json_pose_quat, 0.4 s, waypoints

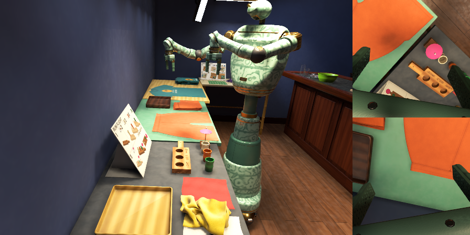R 341 -601 413, -10 3 -99, 22 98 0, 110. L 401 -71 471, -1 0 -100, 20 98 0, 110. Base. Camera 1581 986 691, -61 -72 -33, -78 63 4
{"right": {"position": [0.341, -0.601, 0.413], "rotation": [0.053, -0.111, -0.992, -0.008], "gripper": 0.110}, "left": {"position": [0.401, -0.071, 0.471], "rotation": [0.003, -0.101, -0.995, 0.001], "gripper": 0.110}, "base": [0.000, 0.000, 0.000]}

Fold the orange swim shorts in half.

{"right": {"position": [0.339, -0.600, 0.414], "rotation": [0.052, -0.111, -0.992, -0.008]}, "left": {"position": [0.399, -0.071, 0.471]}, "base": [0.032, -0.013, 0.124]}
